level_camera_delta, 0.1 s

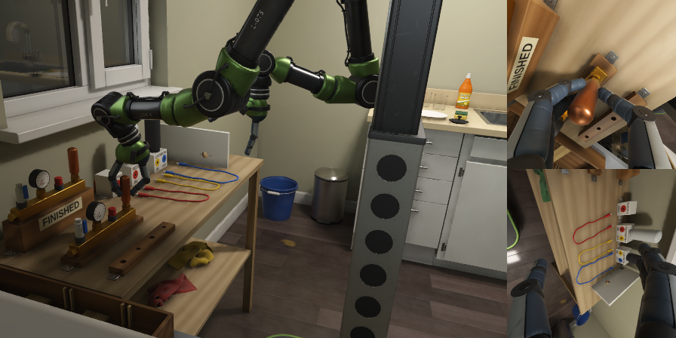R -52 329 1233, -58 80 19, -75 -61 25, 126, tips 0 -75 146, 12 74 147, -12 74 147. L -333 469 1081, -18 98 -3, 95 18 27, 16, tips 0 16 143, 12 -16 145, -12 -18 146. Base. Camera 1377, 2 34 94, 100 -5 0

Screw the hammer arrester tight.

R500500500i500500500m500500500 L501499498499573499485t500472484i500523489m500527487 B500500500
